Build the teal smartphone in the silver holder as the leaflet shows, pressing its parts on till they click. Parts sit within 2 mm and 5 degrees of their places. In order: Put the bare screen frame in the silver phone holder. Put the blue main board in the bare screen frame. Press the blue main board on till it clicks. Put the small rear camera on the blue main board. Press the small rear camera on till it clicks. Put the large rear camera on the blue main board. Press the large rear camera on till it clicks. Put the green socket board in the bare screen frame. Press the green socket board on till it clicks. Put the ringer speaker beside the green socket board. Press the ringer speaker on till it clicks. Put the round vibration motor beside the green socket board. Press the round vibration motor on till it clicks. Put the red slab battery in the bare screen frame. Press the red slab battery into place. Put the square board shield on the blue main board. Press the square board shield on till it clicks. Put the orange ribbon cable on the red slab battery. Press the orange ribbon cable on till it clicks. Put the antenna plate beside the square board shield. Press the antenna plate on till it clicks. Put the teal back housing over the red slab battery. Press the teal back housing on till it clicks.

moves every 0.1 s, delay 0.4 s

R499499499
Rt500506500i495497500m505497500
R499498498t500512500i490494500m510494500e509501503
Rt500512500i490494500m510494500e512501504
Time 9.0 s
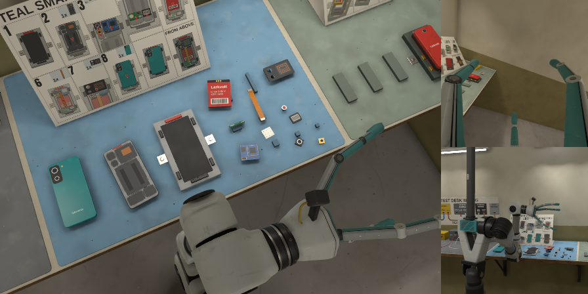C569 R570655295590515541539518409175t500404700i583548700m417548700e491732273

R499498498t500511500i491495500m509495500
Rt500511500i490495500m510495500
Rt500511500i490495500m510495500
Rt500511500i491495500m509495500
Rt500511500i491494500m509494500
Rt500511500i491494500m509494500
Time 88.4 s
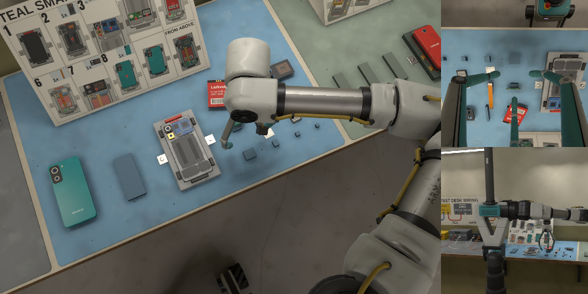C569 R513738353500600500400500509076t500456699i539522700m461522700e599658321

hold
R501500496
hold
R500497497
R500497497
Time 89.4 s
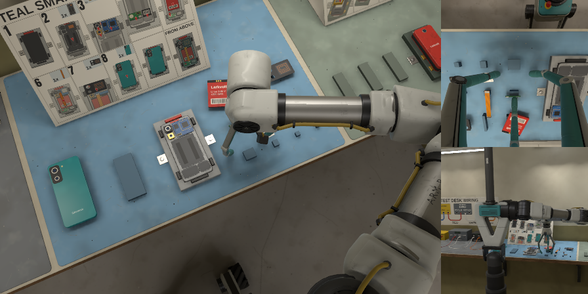C569 R514744351500600500401500510077t500456699i539522700m460523700e600659320

R501497497
R500498497
R500498497
hold
hold
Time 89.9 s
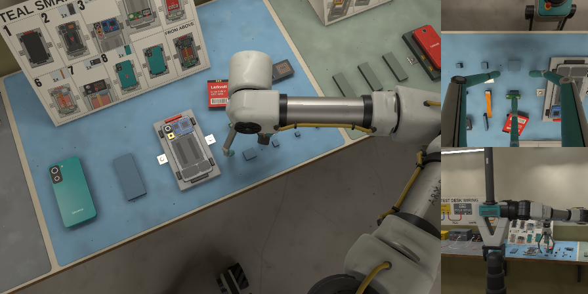C569 R514743350500600500401500510076t500456699i539522700m461522699e600659320

hold
hold
R500499497
hold
R500499496
R500500496
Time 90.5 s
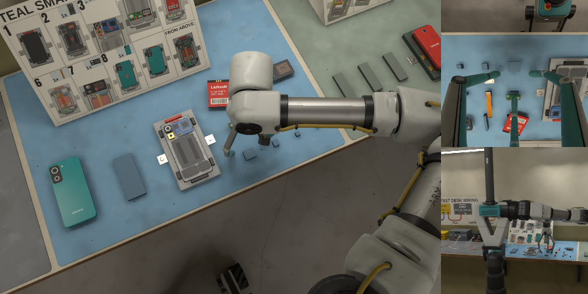C569 R515742350500600500401500510076t500456699i539522700m462522699e601659319

R501500496m501499501
R501499495
hold
Rm503499500
Rm504498500
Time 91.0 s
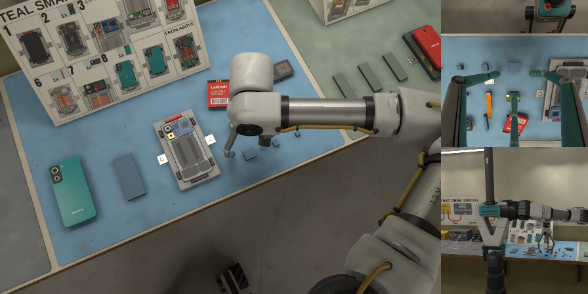C569 R515742349499600500401499510076t500456699i539522700m461522699e601659319

R500500499
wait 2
R501500497
R502500496m502499499
R502500494
R503500494
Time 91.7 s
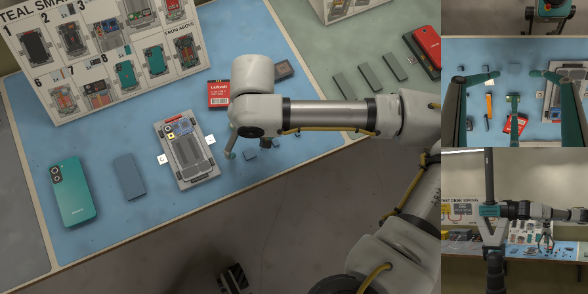C569 R515742348499600500401499510076t500456699i539522700m462522700e601659319

R502500495
R502499496m499500500
R500499498m498501501
R498499501
R497499504
R496498506
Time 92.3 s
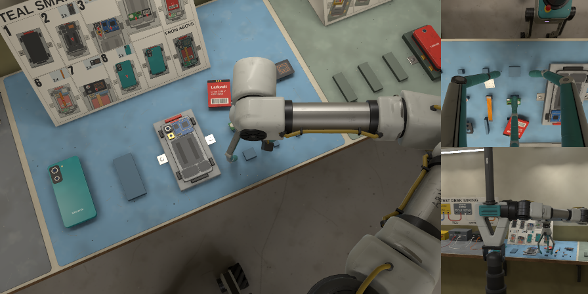C569 R516743347500600500401500510074t500456699i539522700m463521699e602658318

R497498506
R497499506
R497500506
R496500505
R496502504
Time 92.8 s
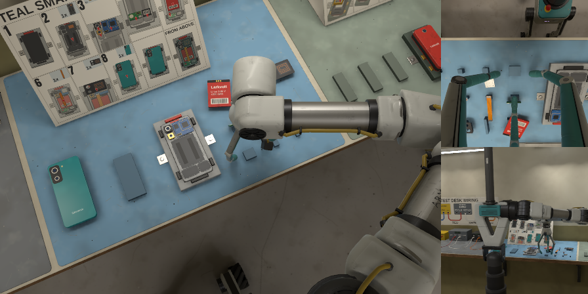C569 R516743348500600500401500510075t500456699i539522700m463521700e602659318

R497503504
hold
hold
hold
hold
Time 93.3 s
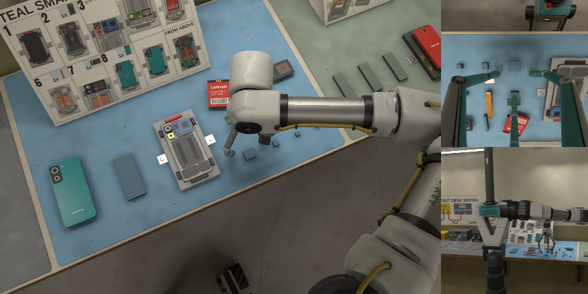C569 R515743350500600500401500510076t500456699i539522700m462522700e600659319

R499493499t500506490i495497491m505497488
R499486499t500511475i490494476m510494473
R499476500500504500500t500512470i489494470m510494470
R499470501500508500500t500510497i489494496m510494498
R498475503500514499500t500500498i501501498m499501498
R497484505500519499500t500503496i497498497m504498496
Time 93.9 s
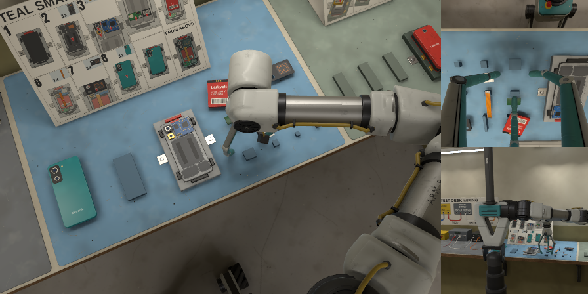C569 R514744351500600500401500510072t500458697i537521698m464521697e600660320

R497493506500521500500t500515484i483490483m517490482
R497497507500523500500t500498496i503501496m497502496e498498502
R497499506500523500500t500494499i507504497m493504499e498498502
R496499506500523500500t500490501
R496499507500523500500
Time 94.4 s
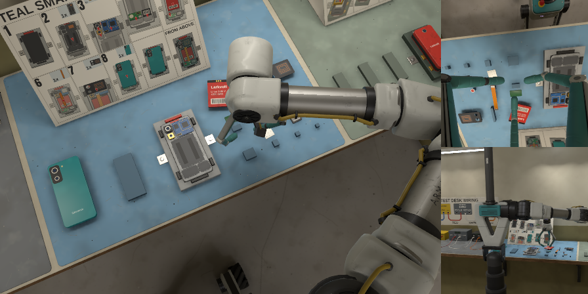C569 R514735353500600500403500523045t500470674i525515676m475514674e599657321

R496499506500523500500
R497498506500523500500
R497498506500523500500
R497498507500523500500
R496499507500523500500
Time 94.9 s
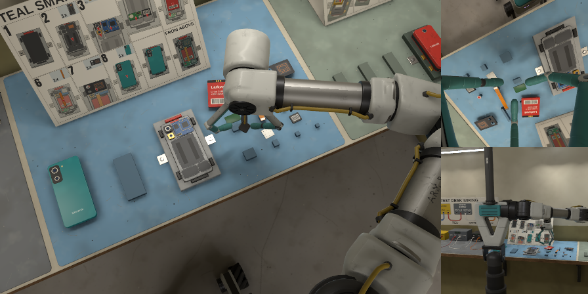C569 R513735356500600500415500553048t500469668i527515668m474515668e598657322

R496499507501523500500
R497501506501522500500
R497511504501518500500
R498522503500514500500
R499526501
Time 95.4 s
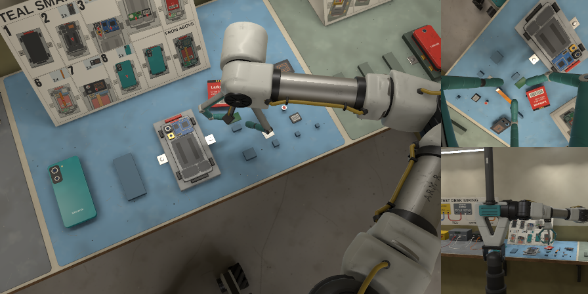C569 R511734359500600499437500578048t500469668i527515668m474515668e596658323

R499522501
R499514499
hold
hold
hold
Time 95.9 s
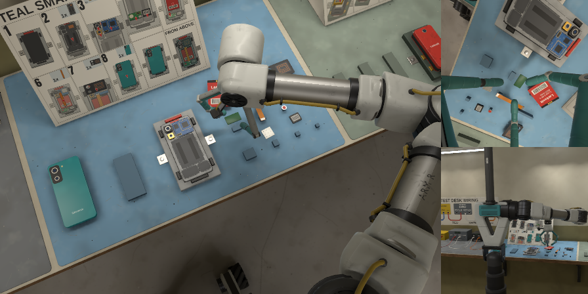C569 R510740361500600500458500591048t500469668i527515668m474515668e594661324

R500499498
hold
hold
hold
hold
hold
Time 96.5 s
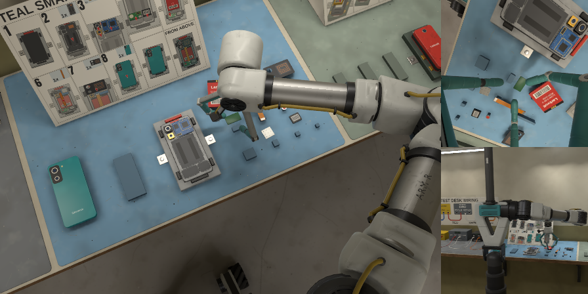C569 R510744361500600500459500591048t500469668i527515668m474515668e594662324

R499503498e501498500
R500509498
R500517497501501500500
R500522497
R499520497
R499515498
R499508499
hold
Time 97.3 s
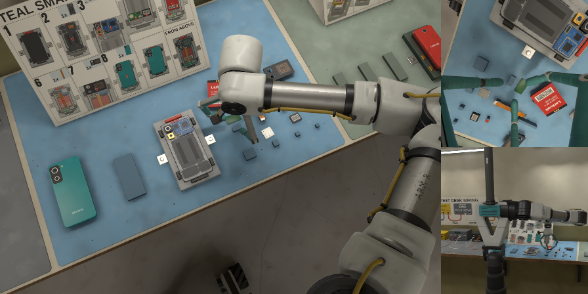C569 R511748361500600500459500591048t500469668i527515668m474515668e594663324

hold
hold
hold
hold
hold
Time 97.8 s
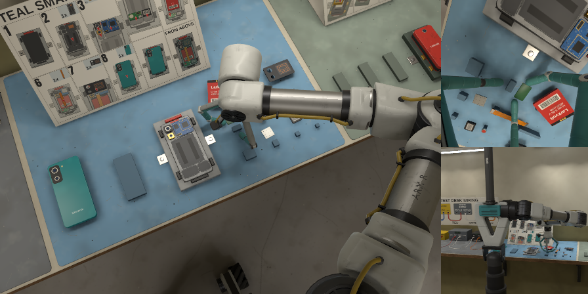C569 R510753361500600500459499591048t500469668i527515668m474515668e593665323

hold
R500500499
R500501499499500499500t500503500i497498500m502499500
Rt500505500i495497500m504498500
R499500499t500505500
R499500499500500500500t500501500i499500500m501499500
Rt500502499i497498498m504498498
Ri496498498
Rt500503499i495498498m505497498
Rm505498498
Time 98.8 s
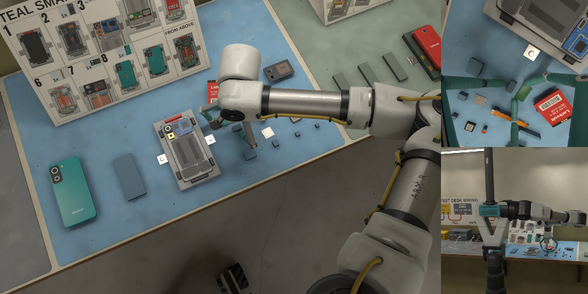C569 R511753361500600500459501591041t500474668i524513668m476514668e593665324

hold
hold
R500496499
R500492499
R499489499
